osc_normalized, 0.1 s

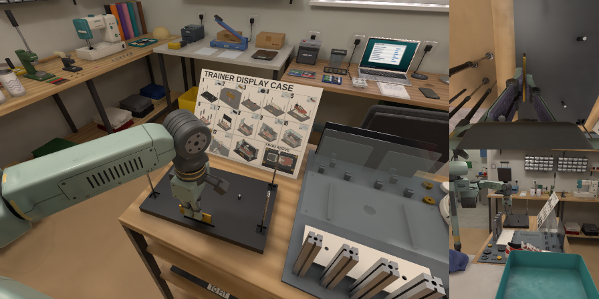R 559 52 71, 2 3 -100, 92 -40 0, 3. Base. Head -4 40. Camera 241 -5 538, 76 -5 -64, -6 -100 0

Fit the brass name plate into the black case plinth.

[-0.008, -0.015, -0.014, 0.000, 0.000, 0.000, 1.00, 0.000, 0.000, 0.000, 0.000, 0.000]
